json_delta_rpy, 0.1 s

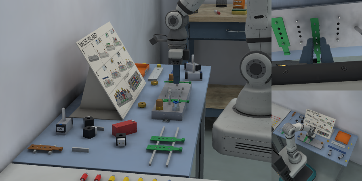R 358 -9 84, 0 0 -100, 22 -98 0, 13. Camera -178 1516 566, 40 -86 -31, -91 -41 -2

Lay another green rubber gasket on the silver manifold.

{"arm": {"position": {"x": 0.3, "y": 0.2, "z": -2.0}, "grip": 0.00}}
